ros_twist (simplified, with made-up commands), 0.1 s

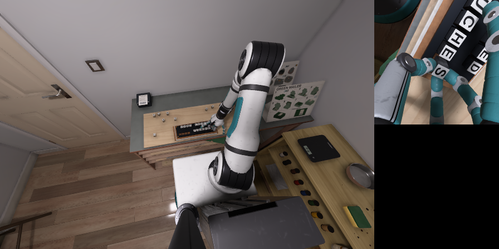R 439 -110 889, 2 14 -99, 92 -38 -4, 13, tips 0 -14 146, 89 -29 145, 10 14 147, -7 10 145, -89 -29 145. Base. Head -10 60. Camera 8 174 1748, 49 -9 -87, -17 -98 0

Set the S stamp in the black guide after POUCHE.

twist: {linear: {x: -0.001, y: -0.006, z: -0.010}, angular: {x: 0.00, y: 0.00, z: 0.00}}
gripper: {position: 0.000}
thumb: {thumb_x: 0.000, thumb_y: 0.000, thumb_z: 0.000}
index: {index_x: 0.000, index_y: 0.000, index_z: 0.000}
middle: {middle_x: 0.000, middle_y: 0.000, middle_z: 0.000}
ring: {ring_x: 0.000, ring_y: 0.000, ring_z: 0.000}
little: {little_x: 0.000, little_y: 0.000, little_z: 0.000}
cmd_vel: {linear: {x: 0.000, y: 0.000}, angular: {z: 0.00}}
head: {pan: 0.00, tilt: 0.00}
